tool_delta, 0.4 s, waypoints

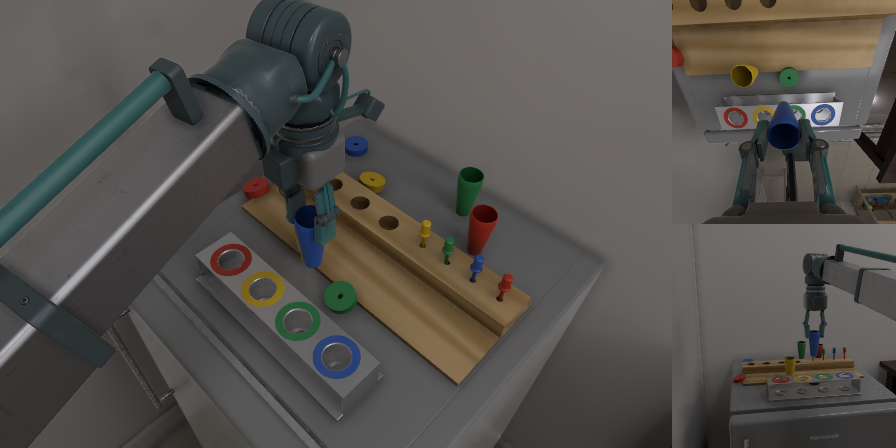R -34 454 421, 0 100 0, 70 0 -71, 38. Camera 652, -1 74 68, 100 1 0

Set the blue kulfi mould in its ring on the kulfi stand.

R448597550500500500497
